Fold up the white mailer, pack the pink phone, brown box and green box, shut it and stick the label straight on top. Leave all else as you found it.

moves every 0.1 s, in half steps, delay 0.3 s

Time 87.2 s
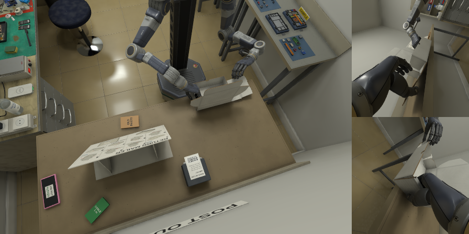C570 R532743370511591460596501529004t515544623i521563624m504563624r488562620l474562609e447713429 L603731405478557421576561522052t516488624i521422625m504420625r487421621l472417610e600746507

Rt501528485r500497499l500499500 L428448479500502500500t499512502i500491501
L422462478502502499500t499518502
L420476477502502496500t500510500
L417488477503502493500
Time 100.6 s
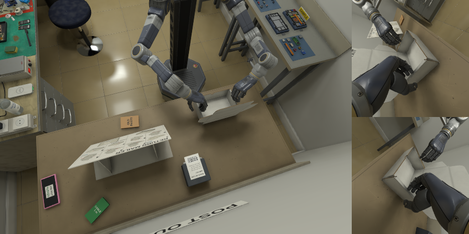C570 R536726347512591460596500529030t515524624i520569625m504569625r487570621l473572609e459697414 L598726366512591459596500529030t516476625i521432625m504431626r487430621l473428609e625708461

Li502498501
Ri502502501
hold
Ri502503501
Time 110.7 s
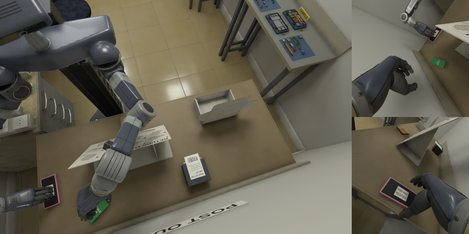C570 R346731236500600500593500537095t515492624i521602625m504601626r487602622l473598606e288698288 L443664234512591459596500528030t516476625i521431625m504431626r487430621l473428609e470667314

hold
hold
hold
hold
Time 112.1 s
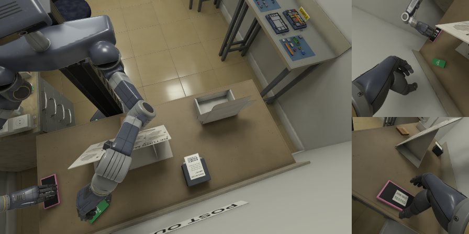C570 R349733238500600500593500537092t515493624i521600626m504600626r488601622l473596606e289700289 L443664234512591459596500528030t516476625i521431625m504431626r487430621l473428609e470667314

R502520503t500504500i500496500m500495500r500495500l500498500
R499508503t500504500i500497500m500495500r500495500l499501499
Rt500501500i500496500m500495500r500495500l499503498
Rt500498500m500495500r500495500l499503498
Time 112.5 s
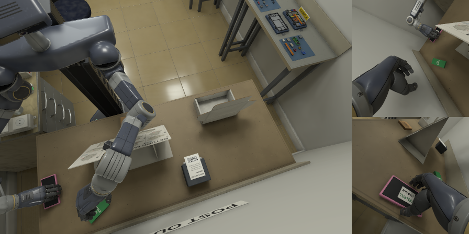C570 R349743238500600500593500537079t515500625i521593626m504594625r488594622l473585610e289704290 L443664234512591459596500528030t516476625i521431625m504431626r487430621l473428609e470667314

Ri500496500m500501500r500501500l499504498
Ri500496500m500502500r500502500l499508498
Ri500501500
Rt500511501i500497500m500496500r500499500
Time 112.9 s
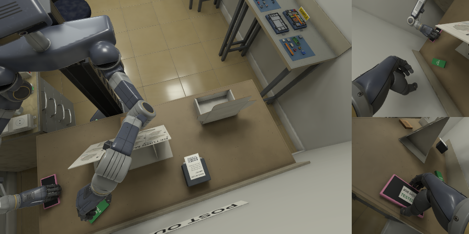C570 R349744238500600500593500537074t515500624i521589626m504589626r488588622l473582611e289705291 L443664234512591459596500528030t516476625i521431625m504431626r487430621l473428609e470667314

Rt501523500i500490500m500492499r500497500
Rt501531498i500485499m500490499r500496500l500499500
Ri500484499r500496500
Ri500483499m500490499r500496500
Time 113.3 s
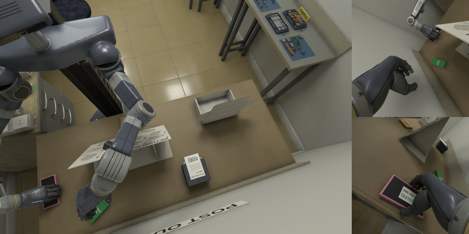C570 R349744238500600500593500537073t515501625i521588626m504590626r488590622l472590609e289705291 L443664234512591460596500528030t516476625i521431625m504431626r487430621l473428609e470667314

Rl500498500
R501496502
R501478502r500496500
R500456504
R500436504m501491499l500499500
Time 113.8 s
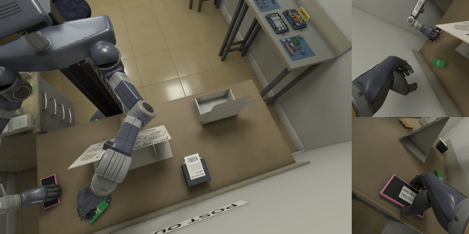C570 R349744238500600500593500537069t516504625i521588625m504588625r487588622l473588609e289705291 L443664234512591460596500528030t516476625i521431625m504431626r487430621l473428609e470667314

R498422508e493464488
R494416528e482466497
R487418546l500499500e475476509
R483422560e470482516
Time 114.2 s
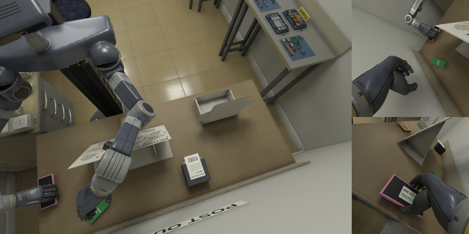C570 R349734238500600500593500537069t516504625i521588625m504588625r487588622l473586609e288700289 L443664234512591460596500528030t516476625i521431625m504431626r487430621l473428609e470667314

R482422568e461468520
R481424571e454456524
R481424571e452442528
R481426571e457444529
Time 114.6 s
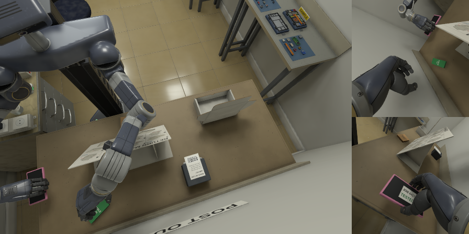C570 R346719247500600499593500537069t516504625i521588625m504588625r487588622l473585609e283696291 L443664234512591459596500528030t516476625i521431625m504431626r487430621l473428609e470667314

R482430566e461440532
R489456542e474458523
Re493484507
hold
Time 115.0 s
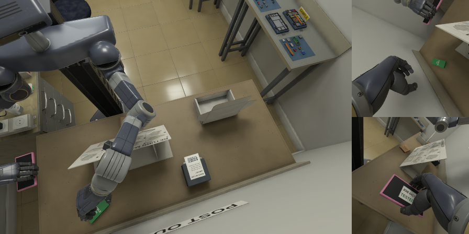C570 R342703262500600499593500537069t516504625i521588625m504588625r487588622l473585609e272686298 L443664234512591460596500528030t516476625i521431625m504431626r487430621l473428609e470667314

hold
hold
hold
R500492504 L500494504
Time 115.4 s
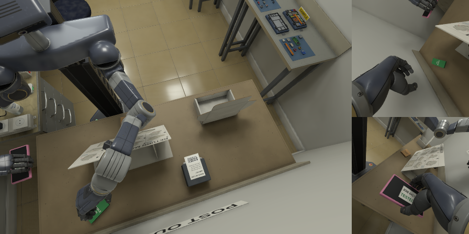C570 R340697267500600500593500537069t516504625i521588625m504588625r487588622l473585609e269680301 L443664233512591460596500528030t516476625i521431625m504431626r487430621l473428609e470667314

R501480502t499529497m500491499r501496500l500499500e502480496 L500482504e499480498
R501462502e502462496 L500464504e499464498
R502452503e502454496 L502452503e496454498
R500448504e504454495 L500450504e493452497
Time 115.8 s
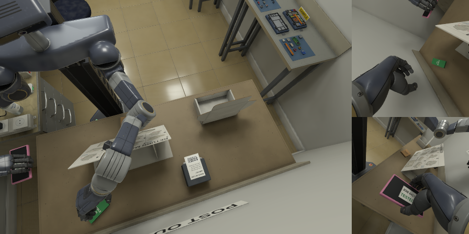C570 R340697267500600500593500537069t516504625i521588625m504588625r487588622l473585609e269680301 L443663234512591460596500528030t516476625i521431625m504431626r487430621l473428609e470667314

R499454503e504458495 L500454504e496456498
R501460502e502460496 L501462502e499460498
R501474502e502468499 L501476502e503472501
R502488503 L502490503
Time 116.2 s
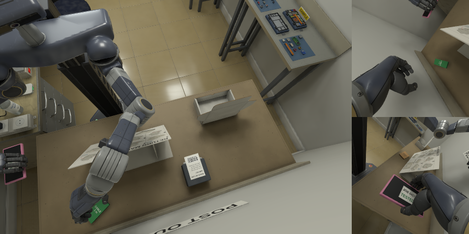C570 R340688267500600500593500537069t515504625i521588625m504588625r488588622l473583609e269671301 L443654234512591459596500528030t516476625i521431625m504431626r487430621l473428609e469658314

hold
hold
hold
R499496503
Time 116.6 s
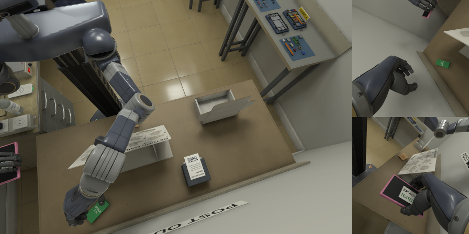C570 R340682267500600500593500537069t515504625i521588625m504588625r488588622l473583609e269665301 L443648234512591460596500528030t516476625i521431625m504431626r487430621l473428609e470652314

hold
B499504500
Rt501529498l500501500 B497510500
B495516500
B494522500
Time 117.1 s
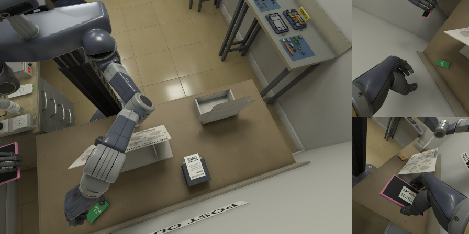C570 R340682267500600500593500537069t515504625i521588625m504588625r488588622l473583609e269665301 L443648233512591460596500528030t516476625i521431625m504431626r487430621l473428609e470652314

B492528500
B490533501
B488538501
B487543500
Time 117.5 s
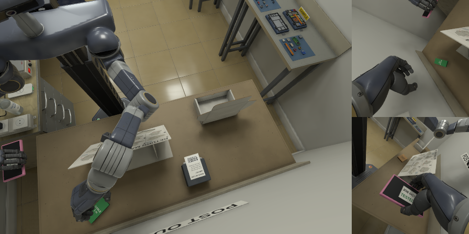C570 R346682270500600500593500537069t515504625i521588625m504588625r488588622l473584609e274665305 L448648237512591460596500528030t516476625i521431625m504431626r487430621l473428609e476652318

B486547500
B485551501
B484555501
B483559501
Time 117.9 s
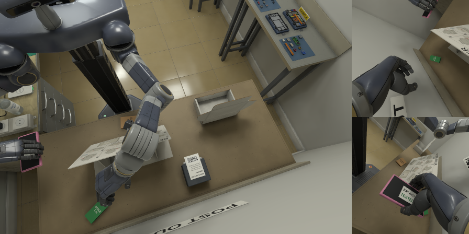C570 R360682280500600500593500537069t515504625i521588625m504588625r488588622l473585609e289665314 L463648247512591460596500528030t516476625i521431625m504431626r487430621l473428609e490652327

B482562501
B481565501
B480567500
B480568500
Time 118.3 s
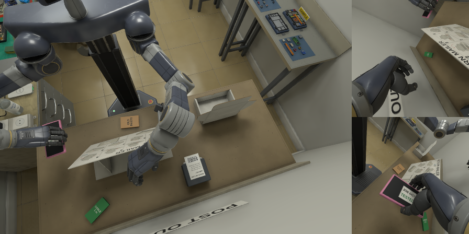C570 R382682293500600500593500537069t515504625i521588625m504588625r488588622l473585609e310665328 L484648260512591460596500528030t516476625i521431625m504431626r487430621l473428609e511652341

B480568501
B480569501
B479569501
B479569501
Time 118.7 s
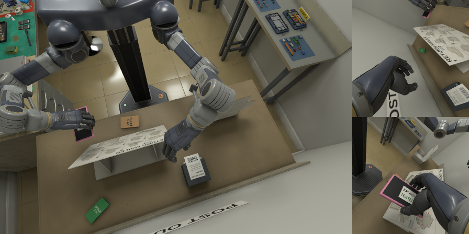C570 R408682310500600500593500537069t515504625i521588625m504588625r488588622l473585609e335665344 L510648277512591460596500528030t516476625i521431625m504431626r487430621l473428609e537652358

B480568501
B481566500
R501498502 B481564500
B482562501
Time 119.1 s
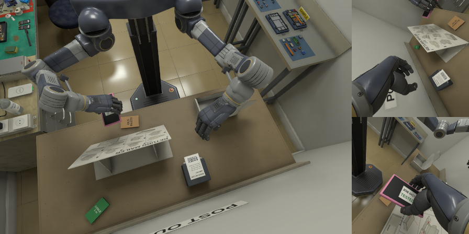C570 R434682328500600500593500538069t515504625i521588625m504588625r488588622l473585609e362665362 L537648295512591460596500529030t516476625i521431625m504431626r487430621l473428609e564652376

B483559501
B484555501
B485551501
B486546500
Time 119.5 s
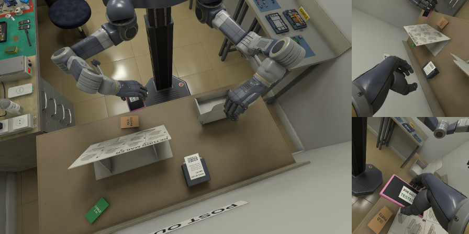C570 R460682344500600500593500538069t515504625i521588625m504588625r488588622l473585609e387665378 L563648312512591460596500529030t516476625i521431625m504431626r487430621l473428609e589652393

B487542500
B489537500
B491532501
Rt502529497i499484499r500496500l500499500 B492526501
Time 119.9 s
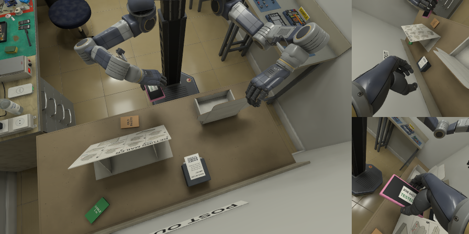C570 R482682359500600500592500538069t515504625i521588625m504588625r488588622l473585609e411665393 L585648327512591460596500529030t516476625i521431625m504431626r487430621l473428609e612652409

B494521500
B496515500
B497509500
hold
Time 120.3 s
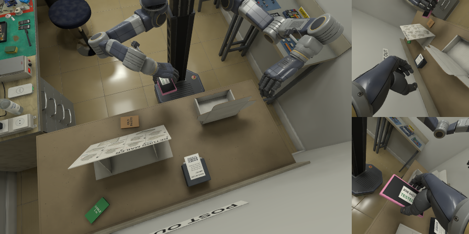C570 R494682366500600500592500538069t516504625i521588625m504588625r488588622l473584609e422665400 L597649334512591460596500529030t516476625i521431625m504431626r487430621l473428609e623652416

hold
Rt499528497i500483499l500501500
hold
hold
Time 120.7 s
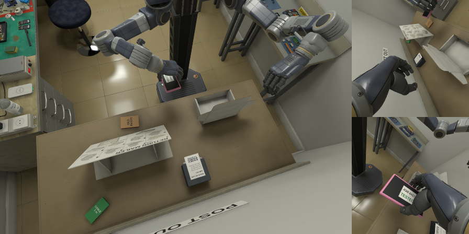C570 R497682368500600500592500538069t517504625i520588625m504588625r488588622l473583609e424665402 L600648336512591460596500529030t516476625i521431625m504431626r487430621l473428609e625652417

hold
hold
hold
hold
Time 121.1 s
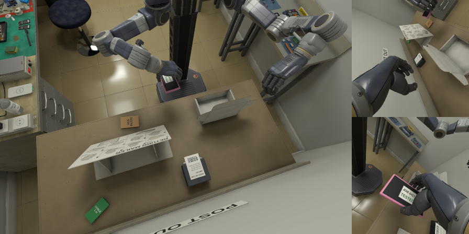C570 R496682368500600500592500538069t516504625i521588625m504588625r488588622l473584609e424665402 L599648336512591460596500529030t516476625i521431625m504431626r487430621l473428609e625652417

R533516500500524500500
R569536497500546500500
R581542497500554500500e507510493
R582542495500556500500e506500491
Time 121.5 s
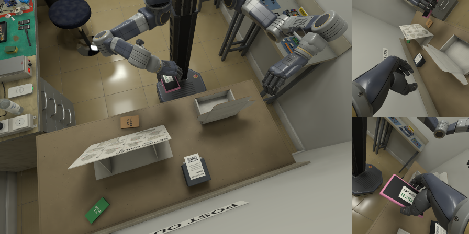C570 R497682368500600500593500536069t516503625i521588625m504588625r488588622l473584609e424665402 L599648336512591460596500529030t516476625i521431625m504431626r487430621l473428609e625652417

R581542497499556498500e512494485
R579542495497554499500
R579542495497554499500
R581540497499556498500
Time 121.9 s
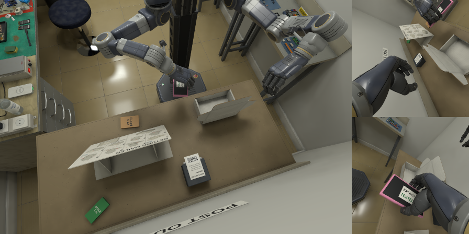C570 R514692367499600501600501496069t516503625i521588625m504588625r488588622l473584609e425667401 L599648336512591460596500529030t516476625i521431625m504431626r487430621l473428609e625652417

R581540497499556498500
R582542495499556498500
R582542495497556499500
R581542497498556501500
